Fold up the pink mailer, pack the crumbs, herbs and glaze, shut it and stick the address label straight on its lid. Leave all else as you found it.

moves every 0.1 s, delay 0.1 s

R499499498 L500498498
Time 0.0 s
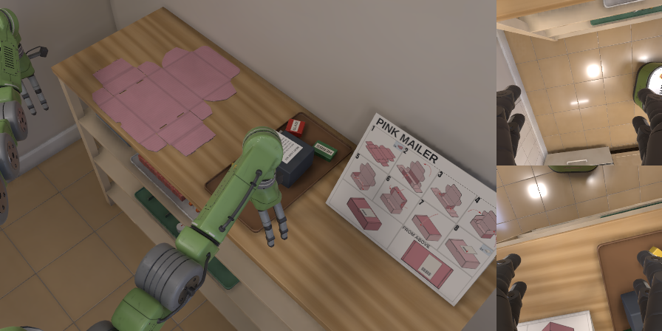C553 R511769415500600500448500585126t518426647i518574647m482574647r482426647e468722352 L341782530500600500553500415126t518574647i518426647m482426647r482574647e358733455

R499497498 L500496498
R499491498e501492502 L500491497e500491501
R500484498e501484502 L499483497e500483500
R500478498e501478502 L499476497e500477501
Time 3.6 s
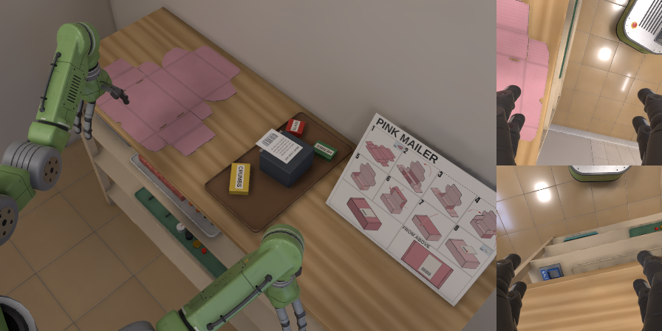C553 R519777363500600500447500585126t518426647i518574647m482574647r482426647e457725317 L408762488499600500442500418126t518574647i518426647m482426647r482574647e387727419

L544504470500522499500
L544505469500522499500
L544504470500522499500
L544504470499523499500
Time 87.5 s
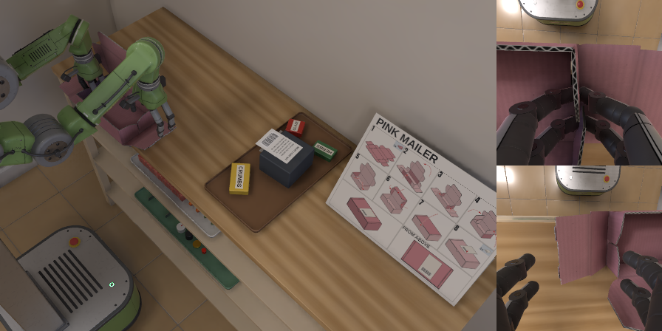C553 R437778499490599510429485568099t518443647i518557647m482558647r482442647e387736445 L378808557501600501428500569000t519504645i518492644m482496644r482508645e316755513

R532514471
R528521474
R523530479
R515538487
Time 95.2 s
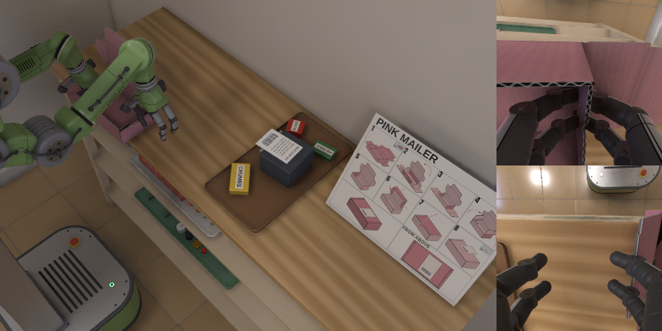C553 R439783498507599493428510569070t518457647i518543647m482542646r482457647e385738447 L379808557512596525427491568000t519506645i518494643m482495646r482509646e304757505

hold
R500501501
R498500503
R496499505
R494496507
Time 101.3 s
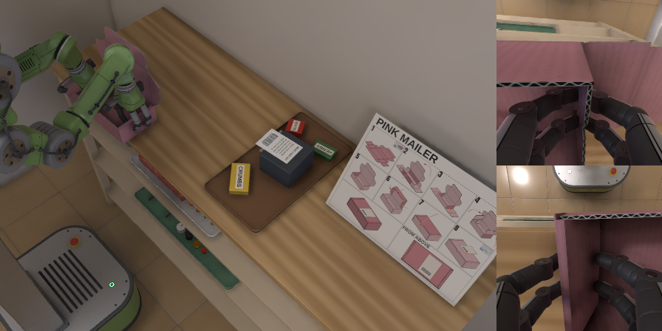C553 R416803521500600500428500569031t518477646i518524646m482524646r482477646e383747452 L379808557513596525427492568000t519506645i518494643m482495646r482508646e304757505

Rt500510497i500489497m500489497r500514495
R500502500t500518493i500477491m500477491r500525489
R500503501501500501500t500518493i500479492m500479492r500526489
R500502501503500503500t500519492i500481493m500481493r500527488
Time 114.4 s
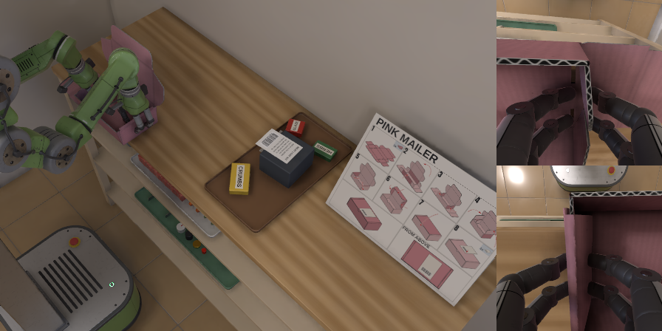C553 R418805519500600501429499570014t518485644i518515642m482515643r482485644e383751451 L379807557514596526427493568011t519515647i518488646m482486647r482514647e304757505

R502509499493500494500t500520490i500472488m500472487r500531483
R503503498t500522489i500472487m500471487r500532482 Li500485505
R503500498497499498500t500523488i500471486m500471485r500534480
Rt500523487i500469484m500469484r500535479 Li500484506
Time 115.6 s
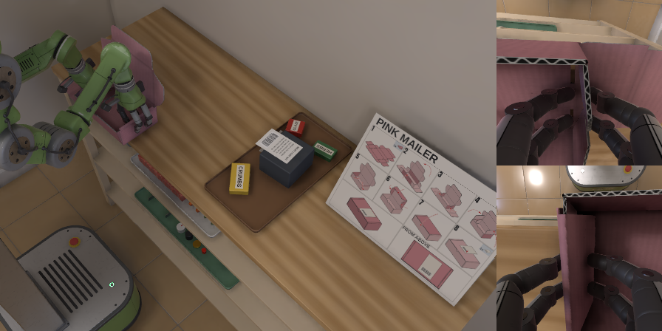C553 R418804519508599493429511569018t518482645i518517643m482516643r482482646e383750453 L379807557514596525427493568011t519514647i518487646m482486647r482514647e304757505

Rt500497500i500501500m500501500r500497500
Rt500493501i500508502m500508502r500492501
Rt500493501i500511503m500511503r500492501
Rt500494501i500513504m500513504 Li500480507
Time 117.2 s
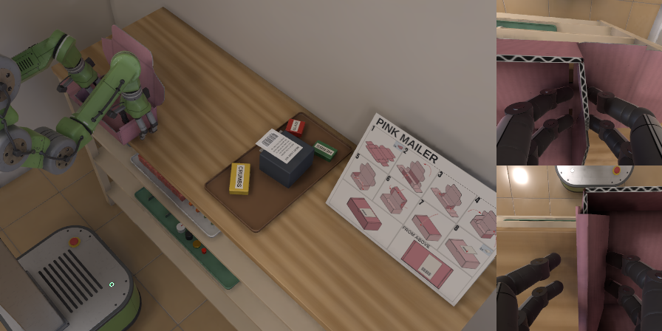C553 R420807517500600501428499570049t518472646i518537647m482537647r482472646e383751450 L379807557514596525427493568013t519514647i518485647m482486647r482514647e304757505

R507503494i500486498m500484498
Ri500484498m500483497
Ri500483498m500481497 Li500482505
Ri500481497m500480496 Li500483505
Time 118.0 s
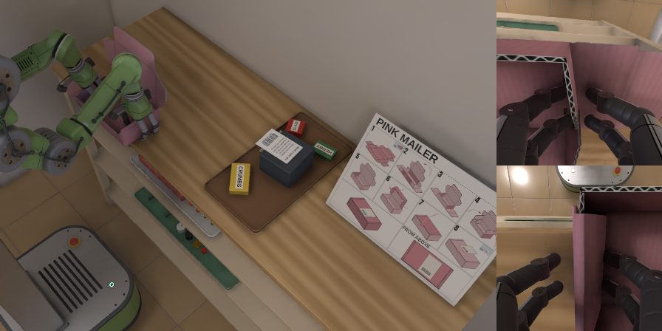C553 R421807516499600501428499570045t518472646i518533647m482532647r482472646e383752449 L379807557515596525427494568019t519514647i518479648m482486647r482514647e304757505

Rm500479495 Li500492504
Ri500482496m500479495 Li500494504
Li500495504
R503501498i500482496m500479494 L497512499t500505500i500491503m500495500r500505500
R496499502499502499500 L499505499t500507500i500489502m500493500r500507500
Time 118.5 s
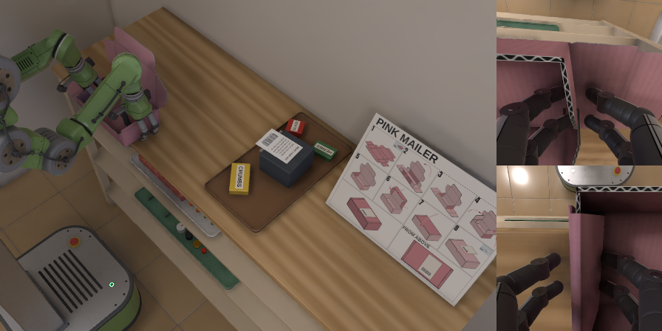C553 R421807516499600501428499569042t518472646i518531647m482530647r482472646e383752449 L379807557515596524427494568019t519514647i518479648m482486647r482514647e304757505

R494496504 L501502499499501504500
R497494502 L504501498492502507500i500494501
R500493499i500498500m500495499 L505501497486502509500i500496500
R500494498i500502501m500499500 L505499497484502509500i500498500
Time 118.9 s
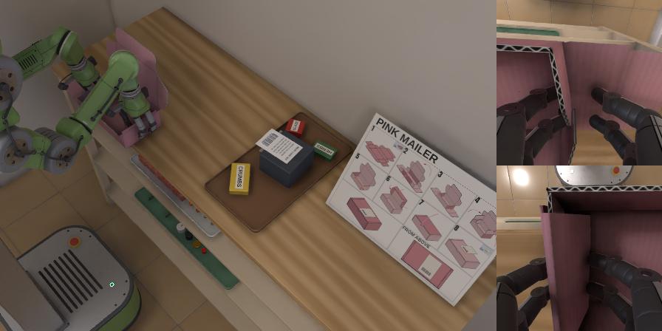C553 R420806517500600500429500571029t518471647i518515643m482514643r482470647e383751450 L380807556510598518428495569032t519521647i518473650m482480647r482521647e308757507

R500495499t500502500i500505502m500503501 L504498498487502507500i500503498
Ri500507502m500505502r500503500 L501498498493501504500i500507498
Rt500502500i500511502m500506502 L499499499i500508498
Rm500507502r500503500
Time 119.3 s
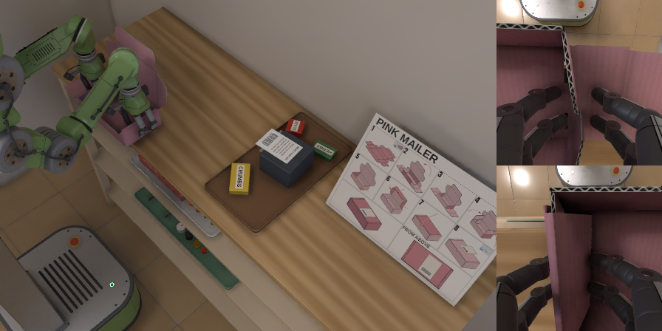C553 R420804517500600500429500571032t518471647i518520645m482517644r482471647e383751450 L382806555500600500430500571031t519521647i518473648m482479647r482521647e317754513

Ri500505501m500506501 Lt500495500i500507499m500506500r500494500
Rm500506501 Li500507499
R500500499t500499500 Lt500495500i500507500m500506500r500494500
Rm500503501 Lt500495500i500506500m500506500r500493500
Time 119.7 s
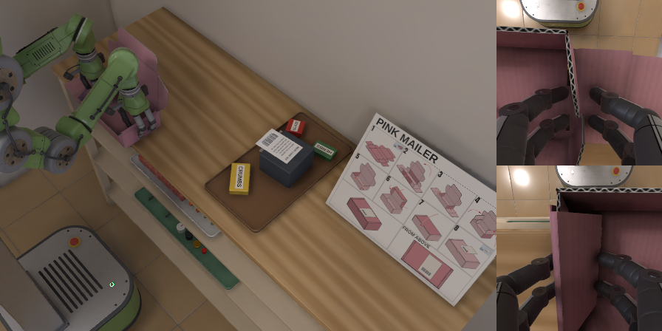C553 R420804517500600500429500571039t518473647i518528647m482526646r482472647e383751450 L381806555500600500430500571020t519517647i518482647m482483647r482517647e318754514

Rm500502500 Lt500495500i500506500m500506500r500493500
Rm500501500r500501499 Lt500495500i500506500m500506500r500493500
Lt500495500i500506499m500506499r500493499
Lt500495500i500506500m500506500r500494499
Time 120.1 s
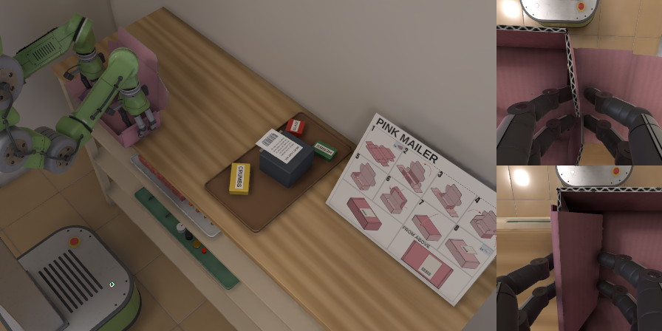C553 R420804517500600500429500571040t518472647i518528647m482528647r482473647e383751450 L381806555500600500430500571007t519511647i518489647m482489647r482510647e318754514

L500501499t500495500i500506500m500501500r500498499
L500503499t500495498i500507497m500508496r500491496
Ri500500499 L500504498t500490494i500516491m500517491r500482491
L500505499t500485491i500523486m500524487r500475486
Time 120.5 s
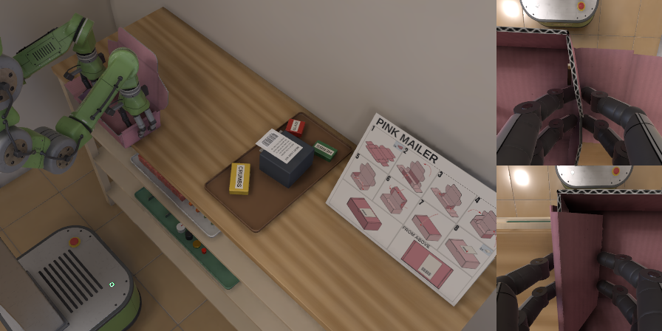C553 R420804517500600500429500571040t518472647i518528647m482528647r482473646e383751450 L382806555500600500430500571000t519508648i518492648m482491648r482508647e318754514

L499505499i500521488m500522488r500476487
Rr500500501 L499504499
hold
hold
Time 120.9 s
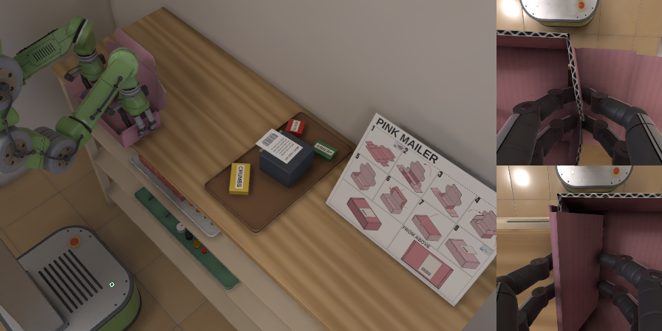C553 R420804517500600500429500571041t518472647i518528646m482528647r482472646e383751450 L382807555500600500430500571000t519507646i518494646m482493646r482507646e318754514

hold
Ri500500501
Rr500500499
R500500498
Ri500499500
L499503499
hold
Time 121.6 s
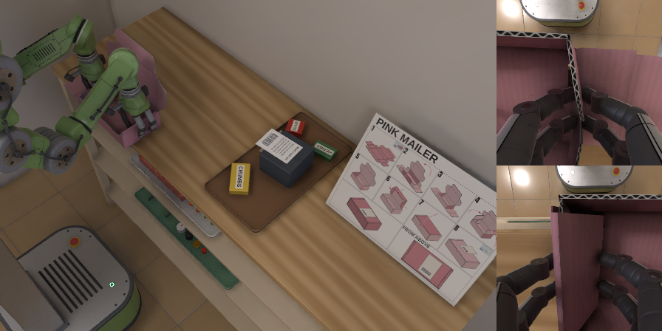C553 R420804516500600500429500571041t518472647i518529647m482528647r482472646e383751450 L382807555500600500430500571000t518507646i518494646m482493646r482507646e318754514

hold
R499499499500502500500 L500504498501501500500
R498499499500503500500i500498500 L500506497501502499500
R498499500 L501507496501502498500
R498499500 L501507496501501498500
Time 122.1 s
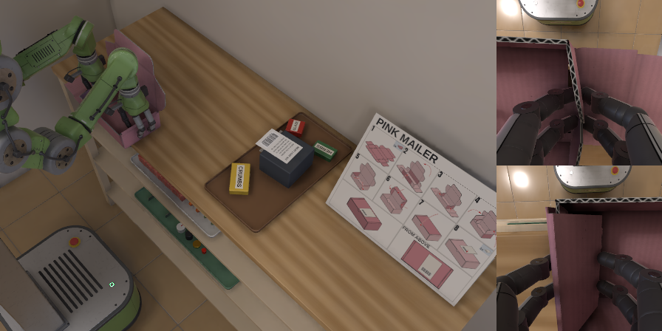C553 R419804516500600500431500573040t518472647i518528647m482528647r482472646e383751449 L382808555502600501431500572000t518507646i518494646m482493646r482507646e317755513

R498500500t500501500
R499500500
Rr500502501
hold
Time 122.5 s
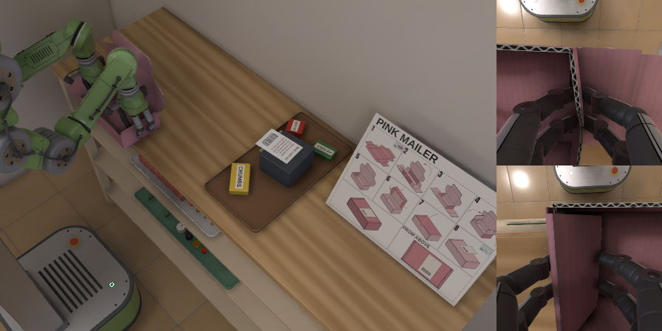C553 R419804516500600500431500573040t518471647i518527647m482528647r482470646e383751449 L382808554503600502431501573000t518507646i518494646m482494646r482507646e316755512

Rr500503500
R497500501500501500500
R495500501500502500500m500497500
R497500499t500507498i500491498m500491498r500510497
R500500498t500521494i500474491m500474491r500529490
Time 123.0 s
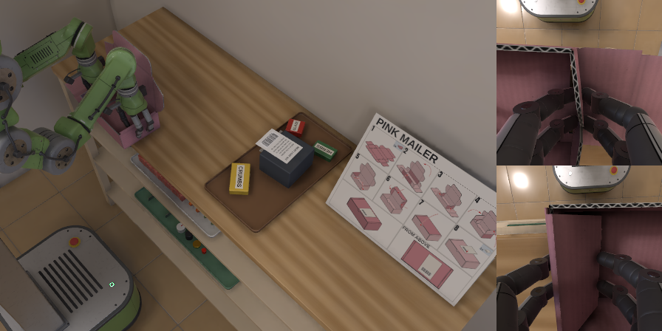C553 R418804517500600500432500574041t518470647i518527647m482528647r482470647e382751449 L383808554503600502431501573000t518507646i518494646m482494646r482507646e316755512

R502499497502500501500t500533486i500459479m500460479r500545478
R502499497503500503500t500535482i500460476m500461476r500548471
R503499496504500504500t500520488i500474484m500475485r500534479
R505498495505500504500t500518490r500531481 L498505499
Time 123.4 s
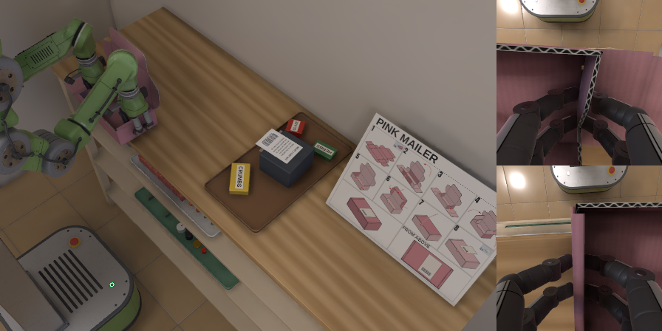C553 R419804515498600502433497574003t518489641i518508640m482507640r482489641e382751448 L383808554503600502431501573000t517507646i518494646m482494646r482507646e316755512

R506498493506500504500i500473483 Lm499520490
R505499493505499504500i500472482
R503499495503499503500m500473483
hold
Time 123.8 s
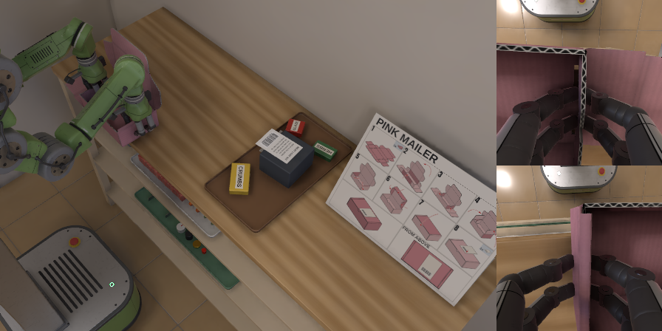C553 R420803514493599509433489574003t518490641i518509641m482508641r482489641e382752445 L383808554503600502431501573000t518507646i518494646m482494646r482507646e316755512

hold
hold
hold
hold
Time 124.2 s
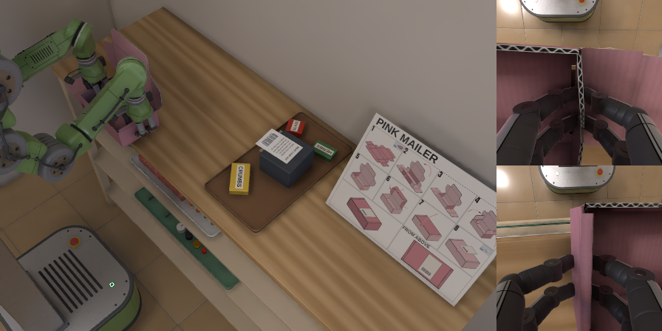C553 R421803513491599510433487573003t518490641i518509641m482508641r482489641e382752445 L383809554503600502431501573000t518507646i518494646m482494646r482507646e316755512

hold
R500502499496500497500
R499504500492500493500
R498506501489499490500
R498508501488500490500
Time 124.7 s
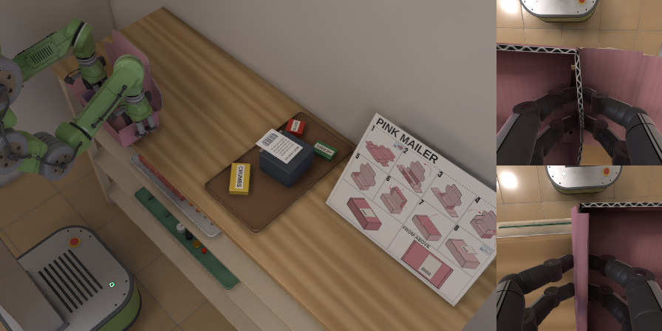C553 R421804513496600504433495574003t518489641i518508641m482508640r482489641e382752446 L383808554503600502431501573000t518507646i518494646m482494646r482507646e316755512

R498507502488500490500i500473483m500475485 Lt501485492i499519490m499520490r499477487
R498508501488500489500
R498510501488499489500t500519488i500475485m500477487r500532479
R498510501488499491500t500520488i500476486r500533478 Li499520489m499520489r499477487
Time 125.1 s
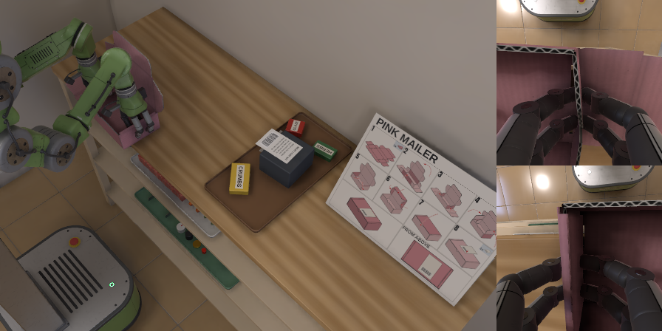C553 R421806513513598487434519573003t518488642i518507639m482506639r482488642e382750452 L383808554503600503431501573000t518507646i518494646m482493646r482507646e316755512

R499510500492500495500i500475485m500476486 Li499520489m499520489r499477487
R500509499 Li499520490m499520490r499477488
Li499520490m499520490r499477488
R500508498499499500500 Li499520490m499520490r499477488
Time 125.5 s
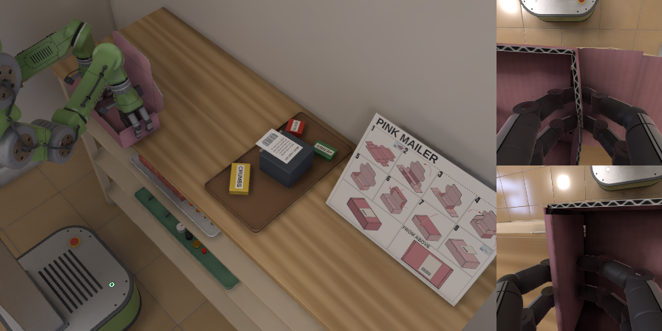C553 R420806514522595477437532571004t518485643i518505638m482505638r482485643e382749456 L383808554503600502431501573000t518507646i518494646m482493646r482506646e316755512

Li499520489m499520489r499477487
R501508498500499502500t500520489i500478488m500480489r500533480 Li499520489m499520490r499477487
R502509497506499508500t500517492i500482492m500484493r500529484 L499505498500500501500i499520489m499520490r499477487
R503509495514499513500t500514494i500486494m500487495r500526487 Li499520489m499520490r499477487
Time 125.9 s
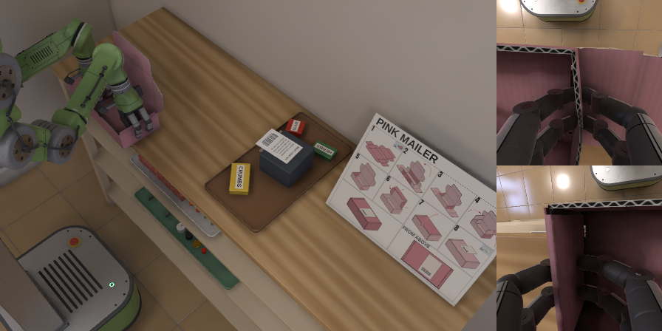C553 R420806514521595478436531571004t518485642i518505638m482505638r482485643e382750456 L383808554503600502431501573000t518507646i518494646m482493646r482506646e316755512

R504510494517499516500t500512495i500488495m500489496r500523489 Li499520490m499520490r499477488
R504511494518500518500t500510496i500489496m500491497r500521491 Li499520490m499520490r499477487
R504511494518500517500t500508497i500490496m500491497r500518492 Li499520490m499520490r499477487
R504510494517499516500r500516494 Li499520489m499520490r499477487
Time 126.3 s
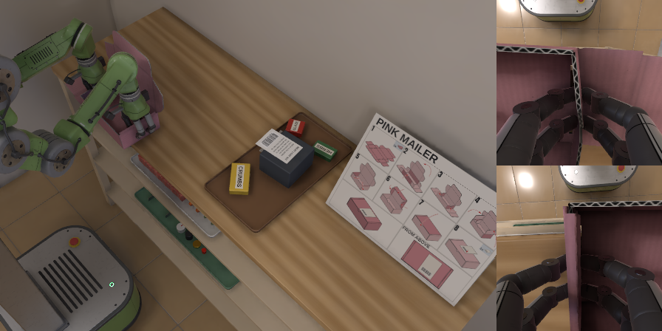C553 R421806513500600501433499574004t519488642i518507640m482507639r482488641e382752447 L383808554503600503431500573000t518507646i518494646m482493646r482506646e316755512

R503507495516499516500t500505498i500488495m500490496r500514495 Li499520489m499520490r499477487
R503505496515500514500i500487495 Li499520489m499520490r499477487
R502504497509500509500t500503499r500512496 Li499520489m499520490r499477487
Ri500485493 Li499520490m499520490r499477487
